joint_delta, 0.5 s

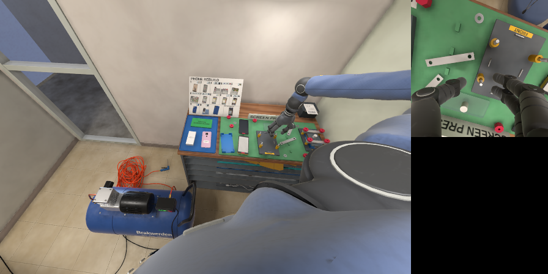R joints 67 90 -97 98 -59 -4 25, 470 -782 78, 0 0 -100, 32 95 0, 54, tips 0 -39 177, 15 37 178, -15 37 178. Torso joints 930. Base. Head -28 52. Camera 120 -47 878, 54 -28 -79, -47 -88 -1

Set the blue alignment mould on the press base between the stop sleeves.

R513480543572437471610512t500494500i500506500m500507500 B500500500 E500500
